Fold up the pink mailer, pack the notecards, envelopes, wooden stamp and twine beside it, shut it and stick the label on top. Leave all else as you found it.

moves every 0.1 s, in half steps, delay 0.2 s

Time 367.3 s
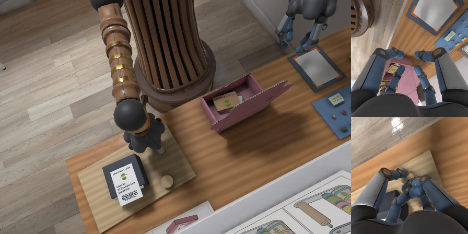C570 R465691295500600500570500429035t500479679i485500651m500533682r525500613e439620397 L592654369499596471598506517046t500532679i533500679m500467678r467500679e542624472

Rt500516491
Rt500508495
Rt500500498
hold
hold
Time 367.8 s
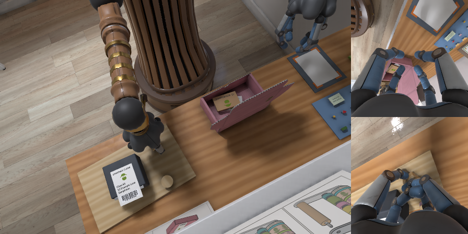C570 R465691296501600499570499429034t500482678i485500651m500536685r525500613e439621397 L592654369499596470598506517046t500532679i533500679m500467678r467500679e542624472

Rt500503497
R499506506m500491498
R499502504
R499494504t500506496m501490498
R499480504t500508495m501490498
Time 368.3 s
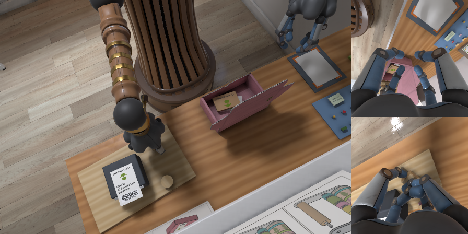C570 R466691295501600499570499429035t500478678i485500651m500532685r525500613e439621397 L592655369499596471598506517046t500532679i533500679m500467678r467500679e542625472

R500466502t500510494
R500454502
R500452502
R500468502
hold
